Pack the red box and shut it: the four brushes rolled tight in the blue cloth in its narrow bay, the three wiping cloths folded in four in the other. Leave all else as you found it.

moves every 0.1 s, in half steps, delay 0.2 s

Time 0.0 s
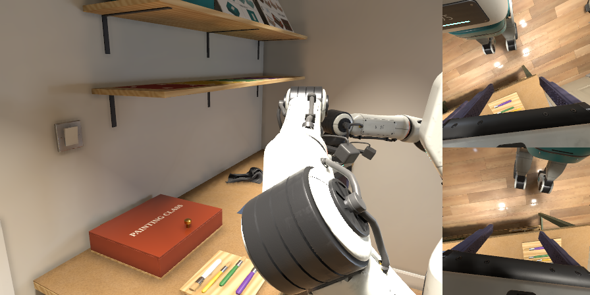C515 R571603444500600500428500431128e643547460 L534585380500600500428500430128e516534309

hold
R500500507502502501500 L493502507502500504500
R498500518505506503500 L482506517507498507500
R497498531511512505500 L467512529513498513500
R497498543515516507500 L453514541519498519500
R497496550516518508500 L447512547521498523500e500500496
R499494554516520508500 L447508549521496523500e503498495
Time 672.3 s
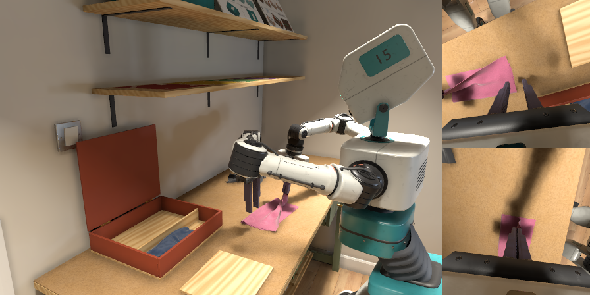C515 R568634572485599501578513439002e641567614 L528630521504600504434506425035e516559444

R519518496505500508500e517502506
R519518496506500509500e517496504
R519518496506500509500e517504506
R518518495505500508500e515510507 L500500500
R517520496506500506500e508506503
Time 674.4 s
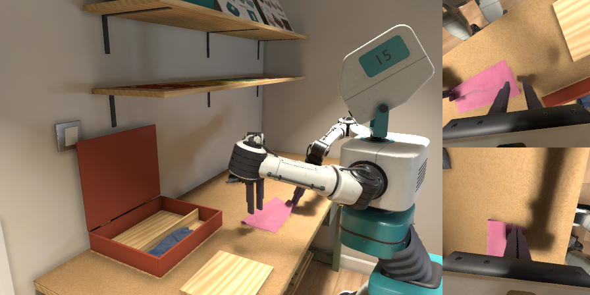C515 R578646570469594514574533442002e648572616 L531632520503600503422505438035e516560444

L519512496501536503500
L518510495501536503500
L518510495499536502500
L519510496499536502497
L519512496501536503500
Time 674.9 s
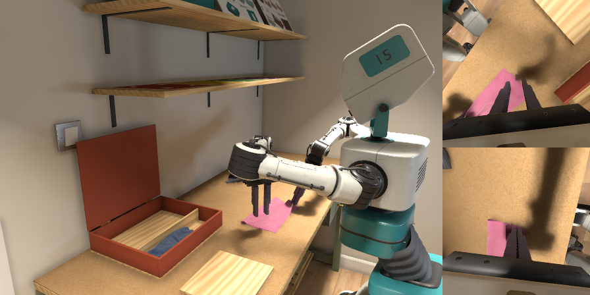C515 R578647570469594514574533442002e648571616 L536635519502600503405502469032e515561445

L519512496501536503500
L519510496499534502496
L517510496498534503500e499496509
L517510496500536504500
L519510496501536503500
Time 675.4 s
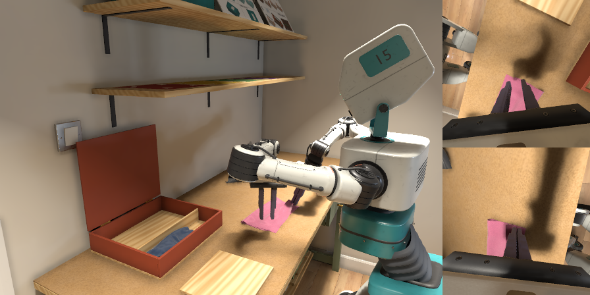C515 R578647570469594514574533442002e648571616 L541638517500600502400500502028e515562446

L519512496499536502500
L518510497499536502500
L519510496499534502500
L515508495501528503500
L510506499502520501500
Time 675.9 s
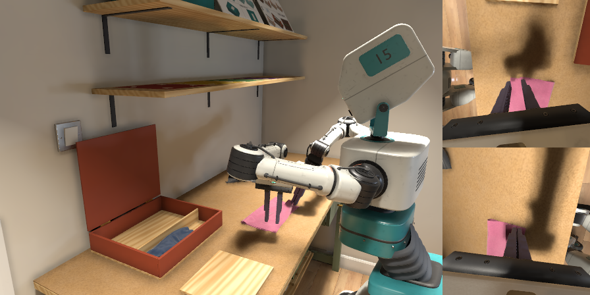C515 R578647570469594514574533442002e647571616 L546641516498600501407497536028e514563449

L506504499500510500500
hold
L500500500
hold
hold
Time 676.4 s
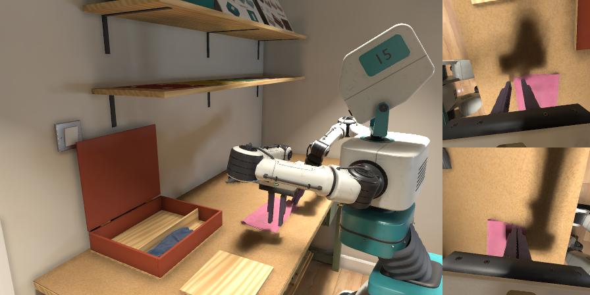C515 R578647570469594514574533442002e647571616 L549642516497600502414496550028e514564449

L500504500
L500510500
L500514500
L500518500
L501520498e501502506
L501520498
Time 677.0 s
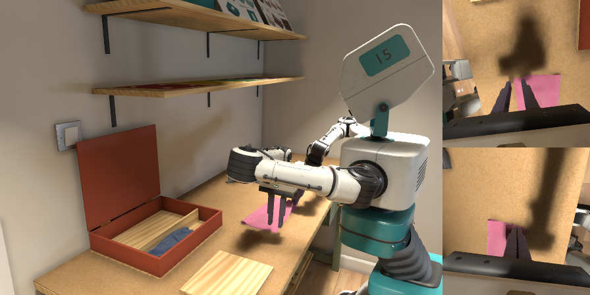C515 R578647570469594514574533442002e647571616 L548644516497600502414496550028e514565450

L500514500
L500512500
hold
hold
hold
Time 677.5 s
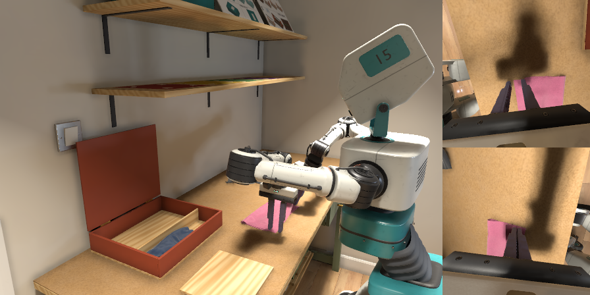C515 R578646570469594514574533442002e648571616 L549649516497600502414496550028e514566451

L500500500
L500504500
L500506500
L500506500
L500506500
L500506500
L500506500
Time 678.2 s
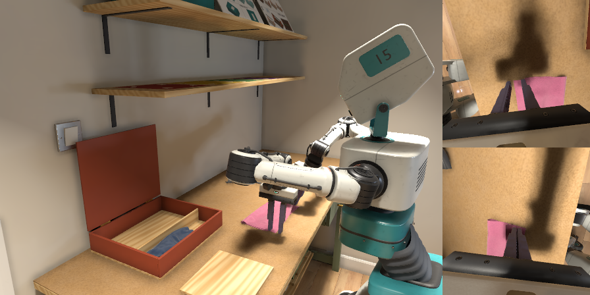C515 R578647570469594514574533442002e648571616 L549650516497600502414496550028e514566451

L500508500
hold
hold
L500506500498500499496
L497506501
L496506502499500497496
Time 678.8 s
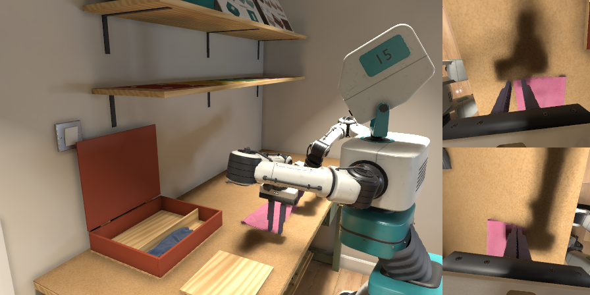C515 R578647570469594514574533442002e648571616 L549650516496600502414496550027e514567451

L493506503
L496506502498500499496
L496506502
L496506502498500499496
L494506501
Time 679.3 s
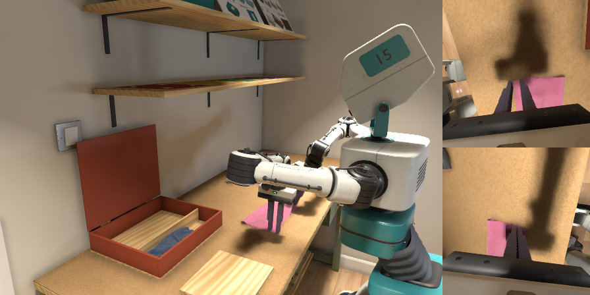C515 R578646570469594514574533442002e648571616 L548650516497600502414496550019e514567451

L494506501500500500496
L494506501
L496506502498500499496
hold
L497506501500500500497
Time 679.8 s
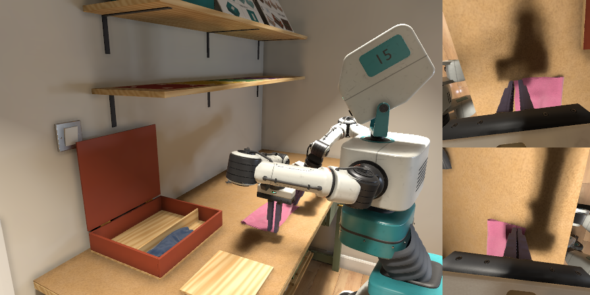C515 R578646570469594514574533442002e648571616 L547650517496600502414496550009e514567451

L498506499
L501506498498500499497
hold
hold
hold
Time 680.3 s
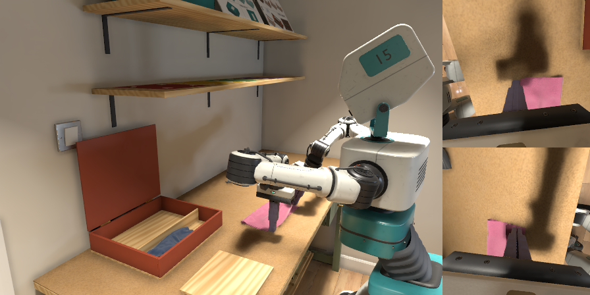C515 R578646570469594514574533442002e648571616 L546650517497600502414496550000e514567451

R499498502498500499500 L498500499503502499500
R496494502496500495500 L494494501503504499500
R494488506494500491500 L491486504504506500500
R494484506491500487500 L490478505507508500500
R492484505491500487500 L491474504507510500500
R493486503492500490500 L492480505506508502500
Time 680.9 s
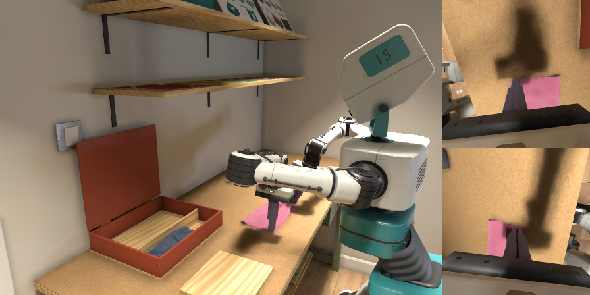C515 R577645570472595511575529441002e648571616 L545649517497600504415495552000e514567449

L496490502
hold
hold
R500500500 L501500498500500500510
L503500499499498502500
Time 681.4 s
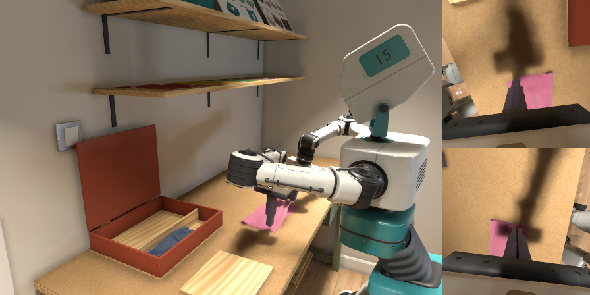C515 R576642571479598506577520440002e647569616 L544644518497600509418492556000e514566445

L506500499499496502500
L508502498499496502517
L507502497498496503500
L506502499498496503506
L507502497498496503500
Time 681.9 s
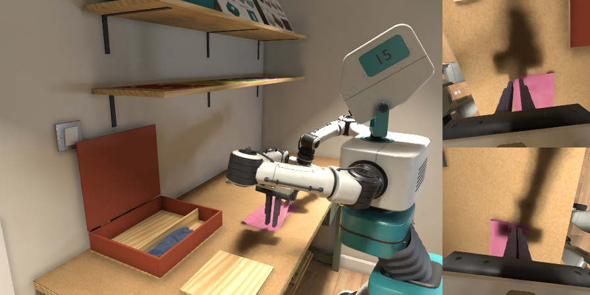C515 R576642571479598506577521439002e647569616 L545645518495600508417492554017e514566446

L507500497499496502507
L508500498499496502500
L508502498498496503503
L506502499498496503500
L503500499
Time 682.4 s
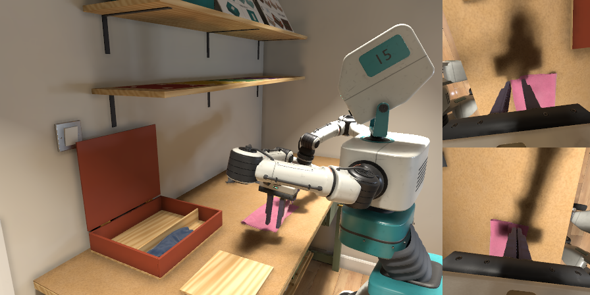C515 R576642571479597506577521439002e647569616 L547645517492600506415490551033e514565449

L503500499
hold
L500500500
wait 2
L500508500
L500514500
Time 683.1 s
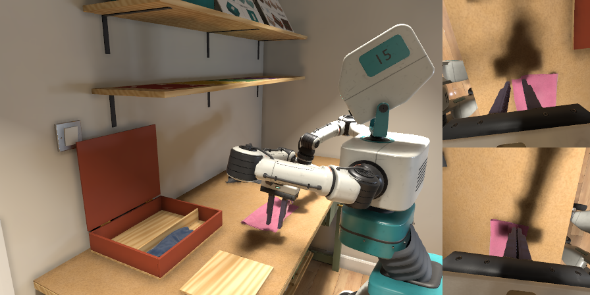C515 R576642571479598506577521440002e647569616 L548645517491599505414490550033e514564451

L500516500
L500514500
L500510500
hold
hold
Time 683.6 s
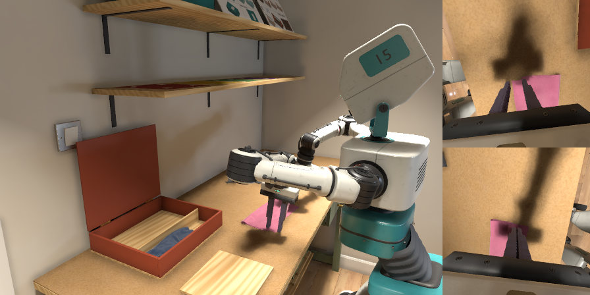C515 R576642571479598506577521439002e647569616 L548648517491599505414490550033e514566451

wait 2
L500502500
L498506499
L498506499
L500506500
hold
L499504502
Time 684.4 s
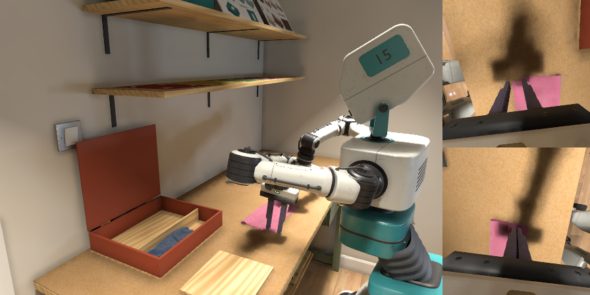C515 R576642571479598506577521439002e647569616 L547649517491599505414490550033e514567451

hold
hold
L500504500500498500500
hold
hold
L499504502500500500495
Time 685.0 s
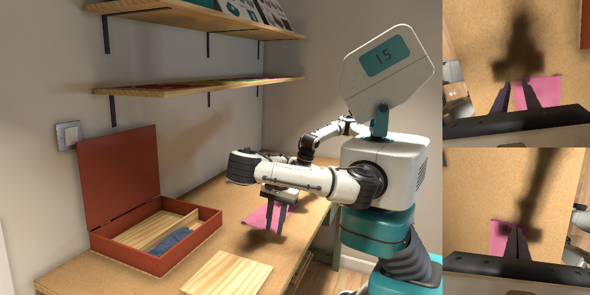C515 R576642571479597506577521439002e647569616 L547650517491600505414490550032e514567452

L496504502
hold
L495504504
L492504505
L492504505502500501496
hold
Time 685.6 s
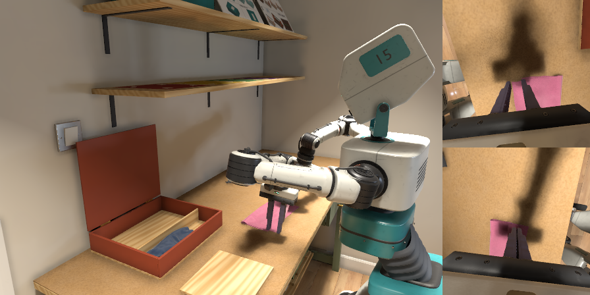C515 R576642571479597506577521440002e647570616 L547650517492600505414491550028e514567452

L493502503502500501496
hold
L493504503499500502496
L493504503
L493504503502500501496
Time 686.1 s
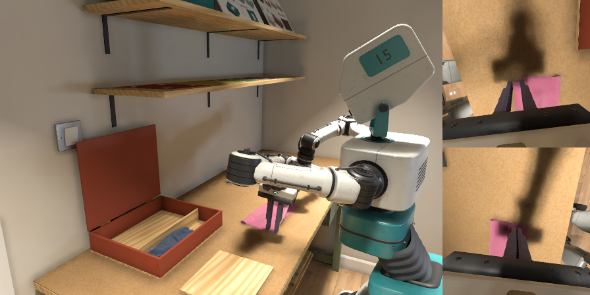C515 R576642571479597506577521439002e647570616 L546650518492600505414490550021e514567451

L492504505
L494504501500498500496
L493504503
L496504502499500502497
hold
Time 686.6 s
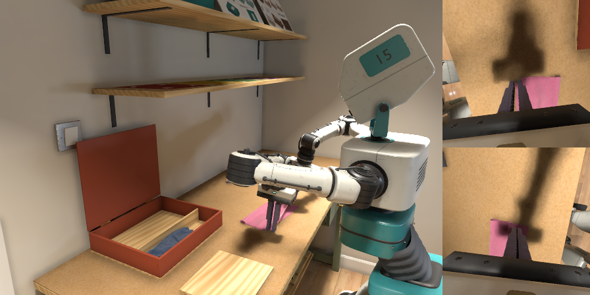C515 R576642571479597506577521440002e647569616 L545650518492600505414490550010e514568451

L500504500500500500497
hold
L501504498500500500500
hold
hold
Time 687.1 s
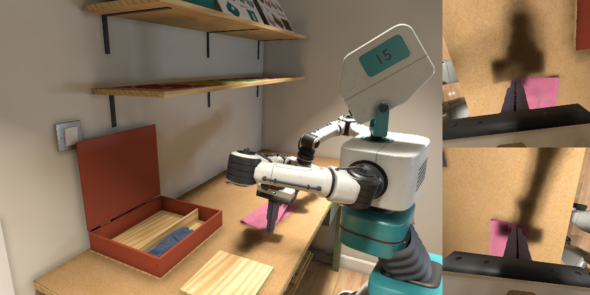C515 R576642571479597506577521440002e647569616 L545650519491599505414490550001e514567451

L501504498500500500505
hold
R499498502498500499500 L500502500499502497500
R496494502498500496500 L497496501499504497500
R494490506496500495500 L493486503502506497500
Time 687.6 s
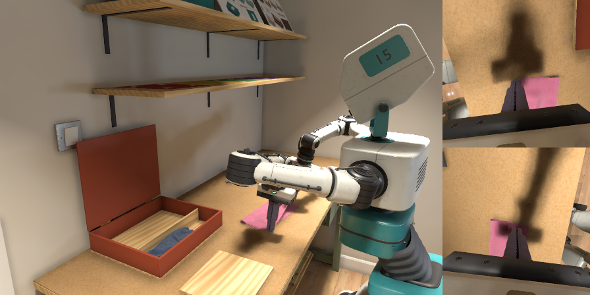C515 R576642571479597506577521439002e647569616 L545650518491599506414489550001e514567451

R491486506494500491500 L488478504504508498500
R490482508494500491500 L488472504507510497500
R490482508495500492500 L488472504507512497500
R489482510496500495500 L488474504505512496500
R488482511 L487472506505510496500
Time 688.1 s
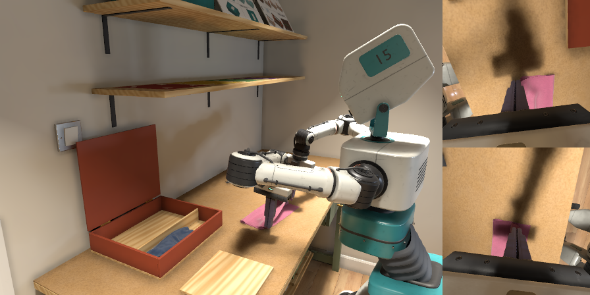C515 R574639572484599501578513439002e646569616 L542646519494599509417490555001e514567447

R488480511 L486474508504508498500
R486480510 L482478510
R485482512 L481480512500502500500
R488484511 L480482513
R488482511 L481482514
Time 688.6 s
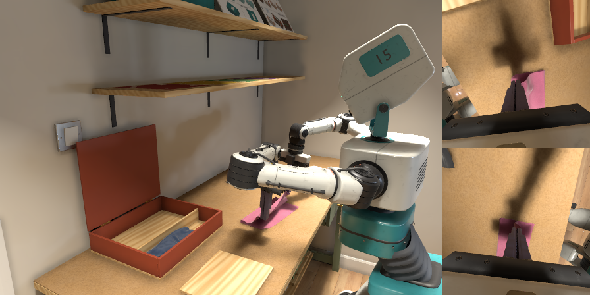C515 R571634575486599499578510439002e644567615 L539639521497599514422489561001e514566442

R488482511 L481482514
R488482511 L480480513
R488482511 L479480515
R486480510 L479482515e502486511
R486482510 L481482514
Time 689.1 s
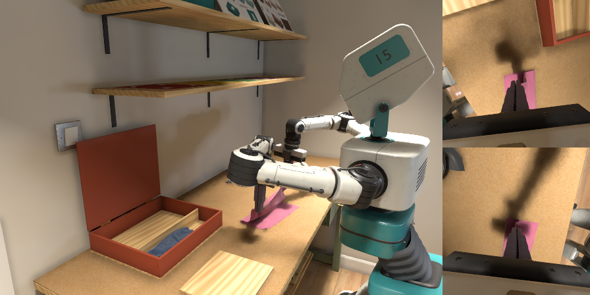C515 R568629578486599499578510439002e643565614 L533633525498599513422490562001e514564444

R485486512 L481482514
R483492515499500497500 L479482515
R481496514 L478486517
R481496514 L478492517498500499500
R481496514500500500500 L477494518
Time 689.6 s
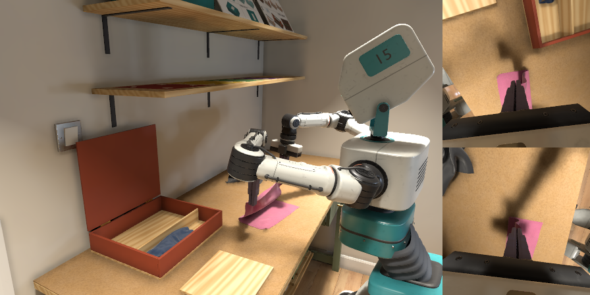C515 R563625581487599499578510439002e640564613 L528628530497599513422490561001e515562447

R480496516e490494494 L475496520
R480496516 L477496518500500500500
R481494514498500499500 L477496518498500499500
R481496514 L477494518
R480496516 L477496518
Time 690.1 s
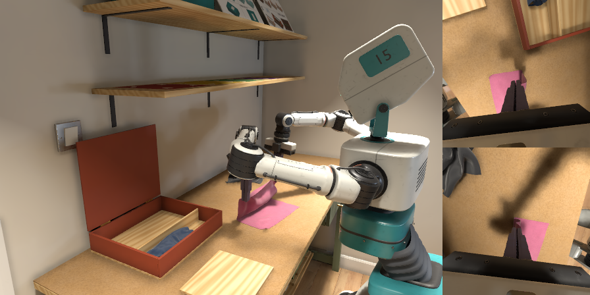C515 R558624585488599499578509438002e637563611 L522627535498599512422491562001e515562451

R480496516501500498500 L477496518500500500500
R481496514 L477496518499500497500e503494521
R484496514 L478496517
R488496511500500500500 L483494513
R491498506 L490498508
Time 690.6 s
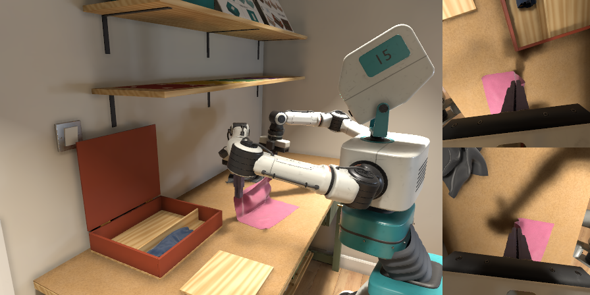C515 R553623589489599498579507439002e633564609 L515625540500599511422493562001e515562457

R496500502
hold
hold
hold
hold
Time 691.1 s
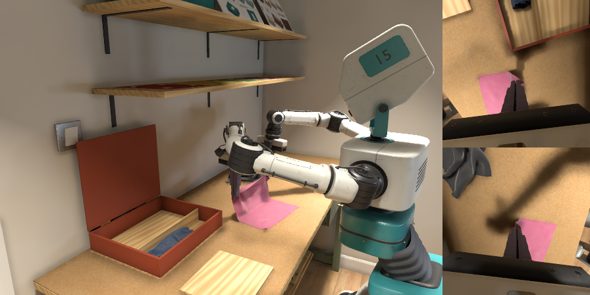C515 R551622591489599498579507439002e631564609 L513625542500599511422493562001e516562459

hold
R505502496 L503500495
R510502492 L508500491
R517504487 L513502487501500503500
R521506485 L517504485
R522506483501502503500 L519504481
